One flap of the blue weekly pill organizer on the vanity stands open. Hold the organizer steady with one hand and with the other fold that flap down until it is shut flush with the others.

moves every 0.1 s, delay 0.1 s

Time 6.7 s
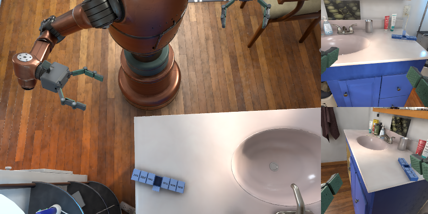C572 R439696329593517467474464410138e373732424 L582688395489528405404522518138e607713531

hold
R500503500e503506498 L500503500
R500510500e508518494 L501511500e501512498
R501520499e512531491 L501521499e502523497
R501527499e515539490 L501529499e503531497
R501530499e515541491 L501530499e503534496
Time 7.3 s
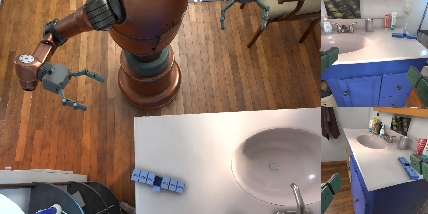C572 R440700329593518467474464410138e375736423 L582692395489528405404522517138e608716531

R500527500e514538491 L500527500e504532496
R499520501e512531492 L499518501e503525496
R499510501e509520493 L498509501e502514497
hold
L499500501
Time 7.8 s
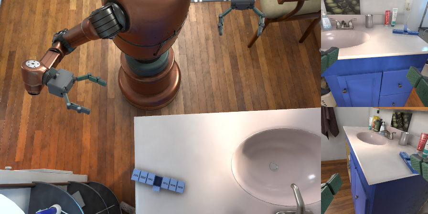C572 R440708329593517466474464410138e380750420 L582701394489528405404522517138e609727529

hold
hold
hold
R503500494501502500460 L495501490500501497460
R507500486503503501460 L489502478500502494460
R513501475505506501460 L481503461501504490460
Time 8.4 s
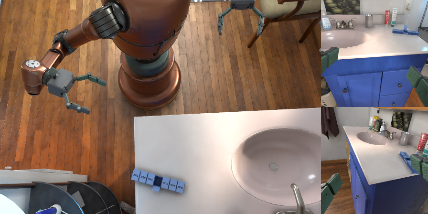C572 R440709329593517466474464410138e380751419 L582701394489528405404522518138e609728529

R517501466506508502460 L475504448501505486460
R520501461507510502460 L471505440501506484460
R521500458507510502460 L469505436501506482460
R521500457507511502460 L468505435501506482460
R521500457507511502460 L468505435501507482460
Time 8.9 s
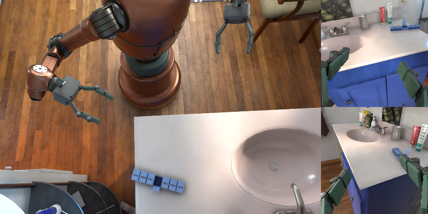C572 R446709316588523459466471411101e375748411 L573703375488530406411539524100e620726502

R521500458507511502460 L468505435501507482460
R522500458508511501460 L468506435502507482460
R522500458508511501460 L468506435501506482460
R521500457508511502460 L467507435501506482460
R521500458507511502460 L468507435501506482462
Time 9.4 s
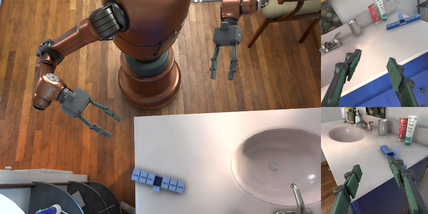C572 R455709299581530450454480414056e368739396 L560705349487535407425558532055e621722467

R521500458507511502460 L468507436501507482500
R521502458507512502462 L469508435501507482500
R521502457507512502500 L468510435501507482500
R521503457508511502500 L468511436501506482500
R521502457508511502500 L469512436501506482500
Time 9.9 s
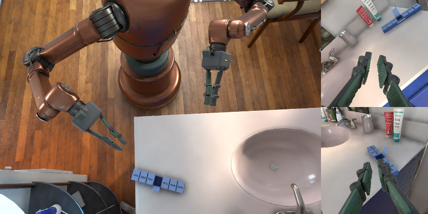C572 R463710282572538442442487419011e364726377 L548708323488539409445574539017e613714440

R521504458508511502500 L469514436501506482500
R521505458507511502500 L470516437501507482500
R521506458507511502500 L470518437500507482500
R521507458507511502500 L470520438500507482500
R521509459508511502500 L470523439500506482500
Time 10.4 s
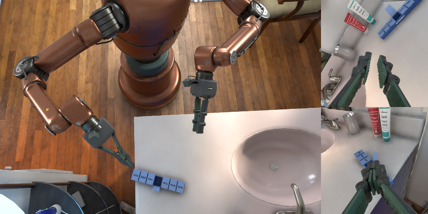C572 R472712265563546437432493427000e367713357 L535713297491543410468584544017e600705419

R520511459508511502500 L471526440501506482500
R519511461507511502500 L473527443501506483500
R518511463507510502500 L475526447501506484500
R515509470505509502500 L480522457500505487500
R511506478504507501500 L484516468500504490500
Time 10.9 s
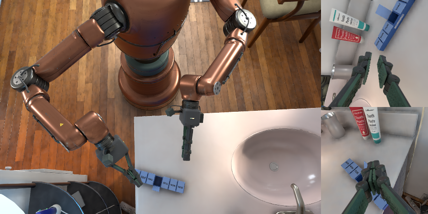C572 R480716249552554434422499437000e375701340 L524723274494547412493588547017e580698403

R506503487 L491509481
hold
L499501497
hold
hold
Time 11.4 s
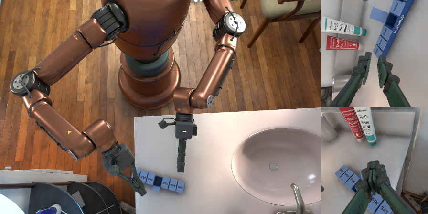C572 R483718243548557433419500442000e380696334 L520727265495547412503588547017e570696398

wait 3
R500499501
hold
hold
R504501497e502492497 L500507496
R508502492e506489493 L499514492
R512505486 L499524486
R514506481 L499528481
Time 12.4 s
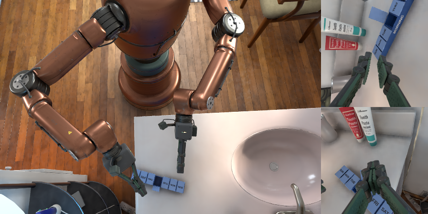C572 R484718243548557433419500442000e380695333 L520729264495547412503588547017e568697397

R516509480 L498526478
R516510479 L498520477
R513515483500500500500 L499512480
R508520488 L499506485
R504523494e504501496 L500504491
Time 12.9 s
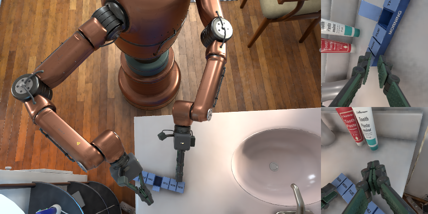C572 R490722235548557433419500442000e386690327 L519738256495547412502588547017e556699394

R502524498e501505499 L500505495499500500493
R501521500
R501516501
hold
hold
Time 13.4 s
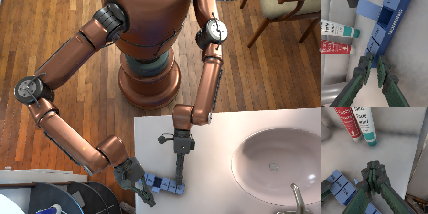C572 R491731233548557433419500442000e387692326 L519740253495546412503589546012e553700393

hold
hold
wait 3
R502500506
R504500513
R507500523
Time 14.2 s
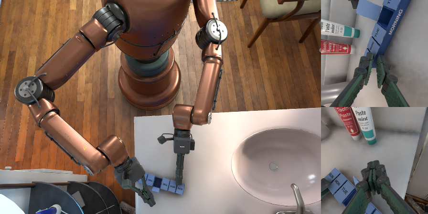C572 R491732233548557433419500442000e387692326 L519740253495546412503589546011e553700393

R509500530500501500500
R511500535
R512502537 L501502501501500500497
R513500536500501500500
R512501533
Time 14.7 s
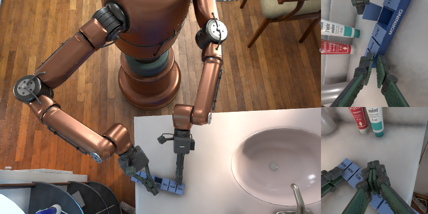C572 R494732244547557433418500443000e385693328 L519740253494546411503589546011e553700393

R509504525
R506508515e500500500
R503512508e501503500
R501513503e501503500
R501514501
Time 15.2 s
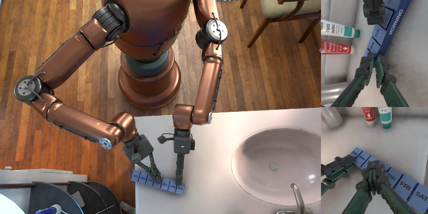C572 R497734254547557432418500443000e385695329 L519739253494546412503589546008e553700393

R500513501
R500513501
L500503500501500500506
L500503500501500500503
hold
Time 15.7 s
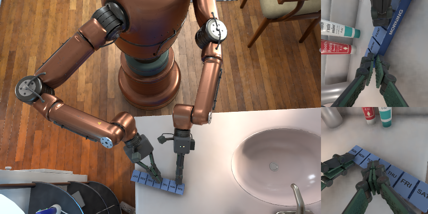C572 R497736254547555431418500443000e385697329 L519739253494546411503589546007e552700393

hold
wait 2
R500504501 L501502500500500500506
R500498501 L501501501
R500486501 L501499505
R499473503501500501540 L501494511
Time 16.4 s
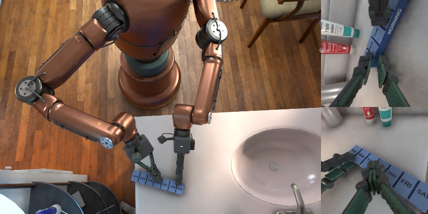C572 R497736254547557432418500443000e385696329 L519740253495546412503589546016e553700393

R496463509500500500540 L501488523
R492462519500500500540 L502482532501500500540
R487468527500500500540 L503476538501500500540
R484474533500500500540 L503472540501500500540
R481479537500500500540e481511521 L502467540500500500540
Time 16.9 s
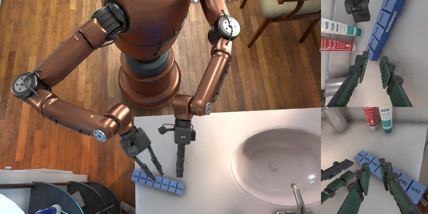C572 R495723260547557433418500443027e382694331 L520734263495547412503588547031e565699396

R480481540500500500540 L502465539500500500540
R480482541500500500540 L502463538500500500540
R481483539500500500540 L502463537501500500540
R483486534500500501540 L501467532501500500540
R487489527500500501540 L501474525501500500540
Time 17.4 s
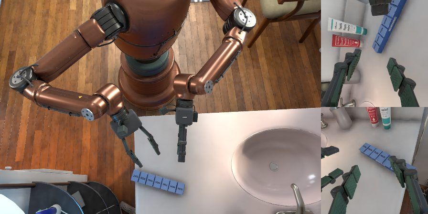C572 R487716275547557433418501443072e375700340 L520721278495547412503589546065e580694402

R492493517500500501540 L500483516500500500540
R496497509500500500540 L500491508500500500540e504500503
R498498503500500500540 L500496503500500500540
R500500502500500500535 L500499501500500500540
L500500500500500500534
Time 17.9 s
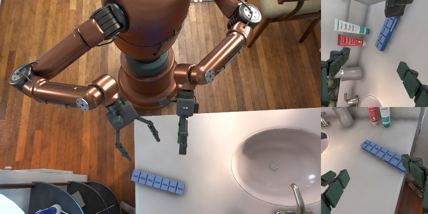C572 R484713280547557433418500443116e373702344 L520715283495547412503588547108e585692404

hold
hold
R500499500
hold
hold
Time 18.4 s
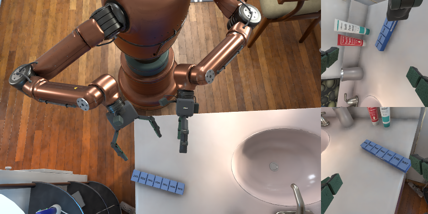C572 R484714280547557433418500443138e373702344 L520715283495547412503588547138e584692404

hold
hold
hold
hold
hold
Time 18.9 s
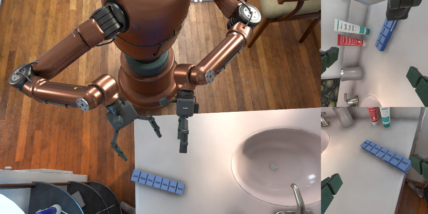C572 R484713280547557433418500443138e373702344 L520715283495547412503588547138e584692404

hold
hold
hold
hold
hold
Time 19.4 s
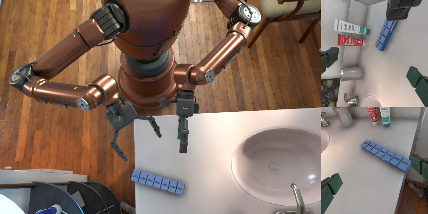C572 R484713280547557433418500443138e373702344 L520715283495547412503588547138e584692404

done
